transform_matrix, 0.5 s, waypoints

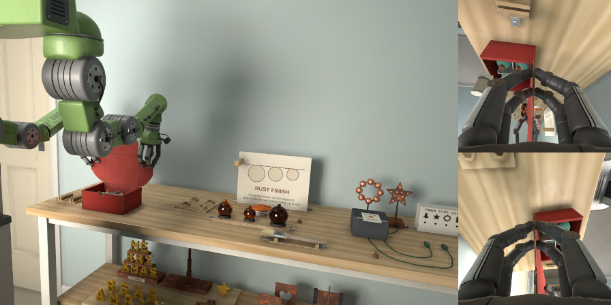R 612 -103 184, 1 13 -99, -99 10 0, 0, tips 18 -6 146, 18 6 146, -18 7 146, -18 -6 145. L 609 152 171, 5 -45 -89, 99 11 0, 0, tips 18 5 146, 18 -8 146, -18 -8 146, -18 5 146. Base. Camera -642 -819 477, 95 28 -16, 29 -96 5
right matrix: -0.100 -0.995 0.014 0.612 -0.986 0.101 0.133 -0.103 -0.134 0.000 -0.991 0.184; gripper: 0.000; thumb: 0.018 -0.006 0.146; index: 0.018 0.006 0.146; middle: -0.018 0.007 0.146; ring: -0.018 -0.006 0.145
left matrix: -0.098 0.994 0.050 0.609 0.885 0.110 -0.452 0.152 -0.455 0.000 -0.891 0.171; gripper: 0.000; thumb: 0.018 0.005 0.146; index: 0.018 -0.008 0.146; middle: -0.018 -0.008 0.146; ring: -0.018 0.005 0.146
base: 0.000 0.000 0.000

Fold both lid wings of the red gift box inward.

right matrix: -0.440 -0.896 0.064 0.595 -0.887 0.445 0.121 -0.098 -0.137 -0.004 -0.991 0.184; thumb: 0.018 0.015 0.133; index: 0.018 -0.024 0.127; middle: -0.018 -0.022 0.127; ring: -0.018 0.023 0.128
left matrix: -0.408 0.890 0.201 0.592 0.793 0.455 -0.406 0.147 -0.453 -0.006 -0.892 0.171; thumb: 0.018 -0.017 0.134; index: 0.018 0.022 0.128; middle: -0.018 0.023 0.128; ring: -0.018 -0.025 0.127
